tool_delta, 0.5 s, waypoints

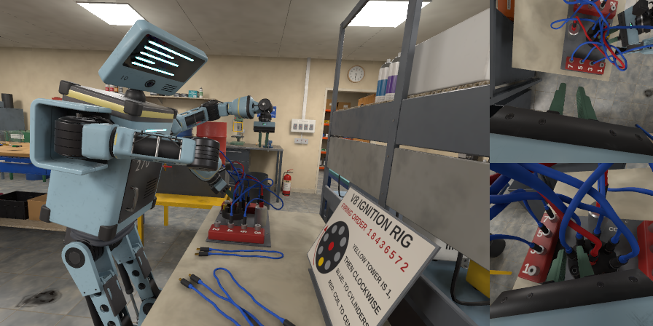R -33 342 1074, 68 70 23, 32 1 -95, 21. L 101 104 1251, -3 96 -26, -99 1 14, 21. Base. Camera 455, 1 16 99, 100 -5 0

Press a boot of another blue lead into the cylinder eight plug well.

R501504467500500500500 L499500500 B500500500
